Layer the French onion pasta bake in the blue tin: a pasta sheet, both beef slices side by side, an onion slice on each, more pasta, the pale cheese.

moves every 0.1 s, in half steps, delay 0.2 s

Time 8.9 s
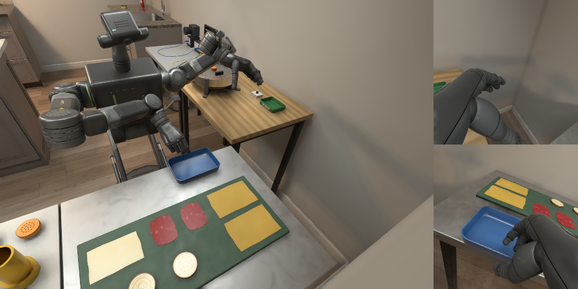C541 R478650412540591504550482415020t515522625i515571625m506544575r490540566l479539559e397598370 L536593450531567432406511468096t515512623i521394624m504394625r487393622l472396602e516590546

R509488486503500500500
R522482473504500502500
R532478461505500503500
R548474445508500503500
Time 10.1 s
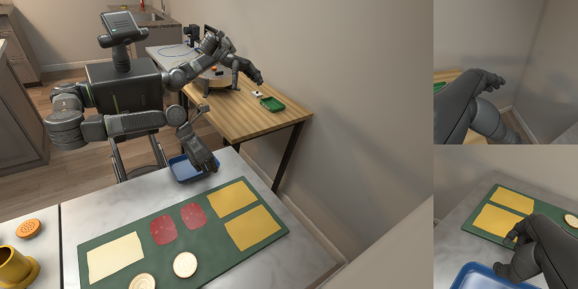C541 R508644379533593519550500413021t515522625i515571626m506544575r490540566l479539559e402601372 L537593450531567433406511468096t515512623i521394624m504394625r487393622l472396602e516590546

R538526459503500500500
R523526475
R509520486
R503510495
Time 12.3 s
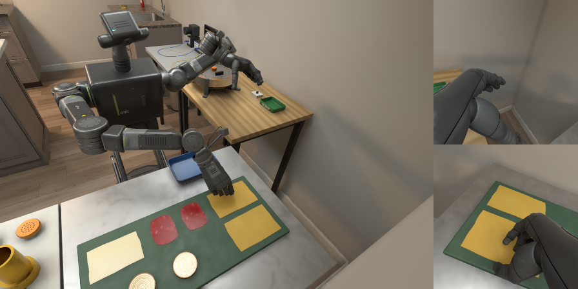C541 R519655368531593521549503413021t515522625i515571626m506544575r490540566l479539559e412609377 L537593450531567432406511468096t515512623i521394624m504394625r487393622l472396602e516590546

R497498500
R497496503
hold
hold
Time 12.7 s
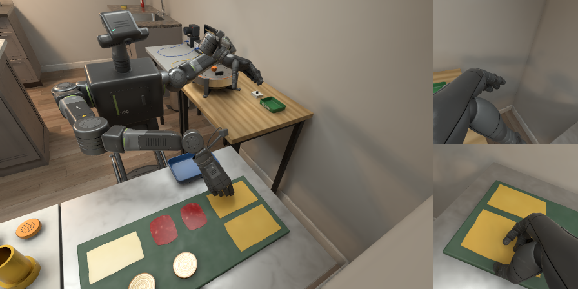C541 R519656368531593521549503413020t515522625i515571625m506544575r490540566l479539559e412610377 L536593450531567432406511468096t515512623i521394624m504394625r487393622l472396602e516590546

hold
R497498500i499501500
R497498500
hold
R496502501i500501500
R494502505
R489502512
R486502520
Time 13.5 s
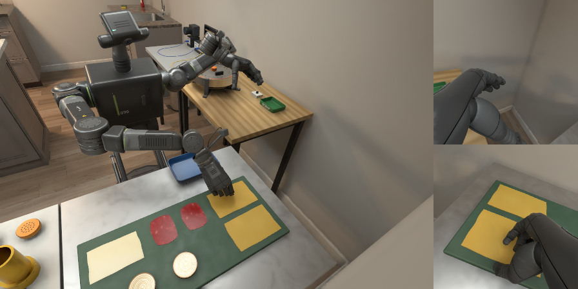C541 R519656369531593521549503413021t515522625i515572625m506544575r490540566l479539559e411610377 L537593450531567432406511468096t515512623i521394624m504394625r487393622l472396602e516590546

R484502524
R485502526i500498500
R486502523500500500500i500497500
R488504516490500495500e491508492
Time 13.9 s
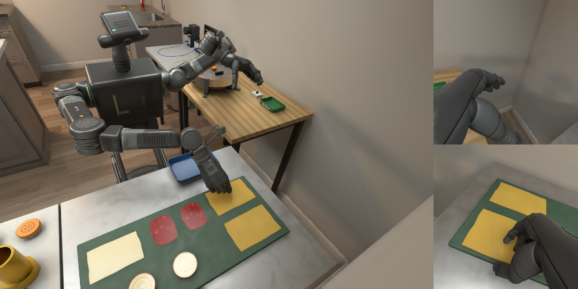C541 R517656373532593521549502413022t515522625i515574626m506544575r490540566l479539559e409609376 L536593450531567432406511468096t515512623i521394624m504394625r487393622l472396602e516590546

R491508511478500490500i500496499e489520491
R494510508471500485500e491522492
R494510508470500484500e492526494
R495506507478500487500i499497500e495522497
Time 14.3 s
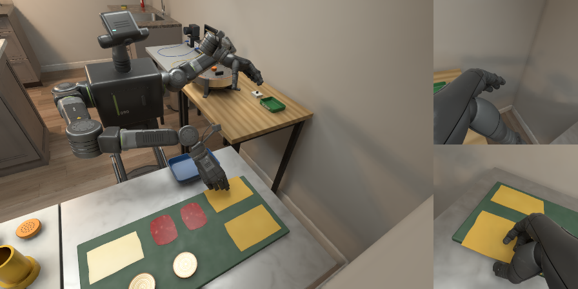C541 R515657374538592508549488414021t515522625i515572625m506544575r490540566l479539559e407611374 L536593450531567432406511468096t515512623i521394624m504394625r487393622l472396602e516590546

R497504505491500492500
R498502501
Ri501500500
Rt500502500i500498500
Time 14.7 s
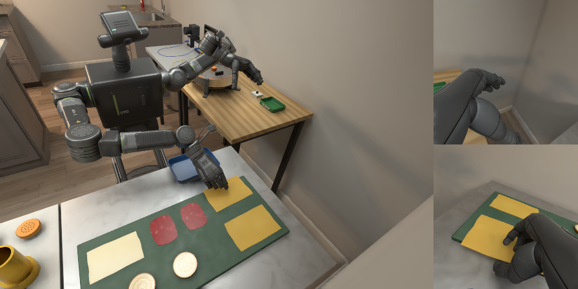C541 R515657375544590500548476415020t515523625i515570625m506544574r490540566l479539559e406614373 L536593450531567432406511468096t515512623i521394624m504394625r487393622l472396602e516590546

R498502501t500506500i500495500
hold
R498504501497500500500t500506500i500494500
R497504503496500498500t500505500i501493500
R497504505496500498500t500505500i501493500
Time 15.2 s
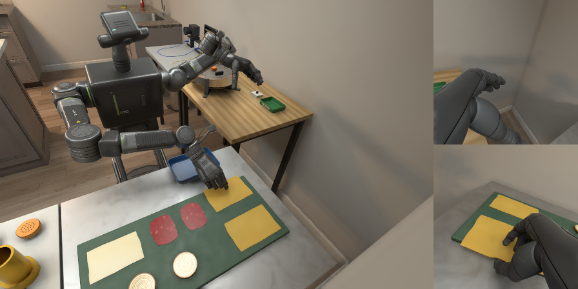C541 R515657375544590499548476415014t515528625i515569626m506544574r490540566l479539559e406614373 L536593450531567432406511468096t515512623i521394624m504394625r487393622l472396602e516590546

R495506507t500505499i500497499
R495506510497498500500t500506500
R495506510496498498500
R494504508t500504500
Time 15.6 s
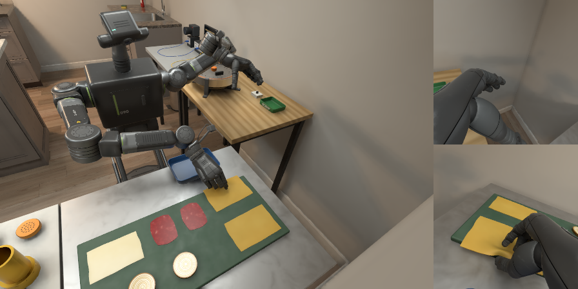C541 R515657375545589496547473416008t515533625i515567627m506544574r490540566l479539559e406614373 L536593450531567432406511468096t515512623i521394624m504394625r487393622l472396602e516590546

R494504508t500505499
R494504508t499505500i500497500
R494504508
R494504511t500504500
